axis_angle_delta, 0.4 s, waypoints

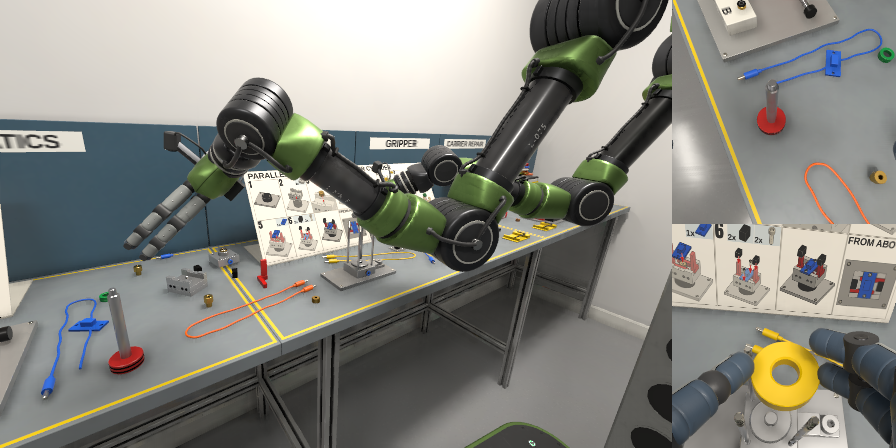R 453 371 191, 83 9 -55, 22 -96 17, 34, tips 0 -26 145, 12 23 146, -12 27 147. L 297 821 240, 24 65 -72, 94 -35 0, 126, tips 0 75 145, 12 -74 147, -12 -74 147. Base. Camera -215 783 388, 86 -42 -29, -44 -90 3

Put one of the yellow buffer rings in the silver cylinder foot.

right position: 0.1 0.2 -1.0; rotation: 0.98 0.21 0.05 0.6; gripper: 1.9; thumb: 0.0 0.3 0.0; index: 0.0 0.0 0.0; middle: 0.0 -0.5 -0.1
left position: 0.0 0.0 0.0
